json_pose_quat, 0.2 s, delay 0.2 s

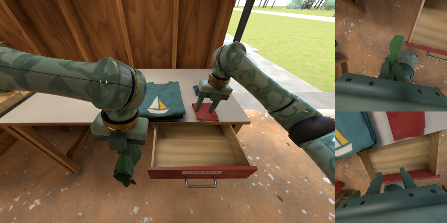R 549 -154 976, 0 15 -99, -1 -99 -15, 49. L 352 122 999, 1 20 -98, 0 -98 -20, 12. Base. Head 0 43. Camera 179 0 1307, 73 0 -68, 0 -100 0
{"right": {"position": [0.549, -0.154, 0.976], "rotation": [0.073, -0.997, 0.004, -0.001], "gripper": 0.049}, "left": {"position": [0.352, 0.122, 0.999], "rotation": [0.100, -0.995, 0.003, -0.004], "gripper": 0.012}, "base": [0.000, 0.000, 0.000], "head": [-0.001, 0.748]}

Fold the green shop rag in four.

{"right": {"position": [0.549, -0.154, 0.975]}, "left": {"gripper": 0.007}, "base": [0.002, -0.002, 0.000]}
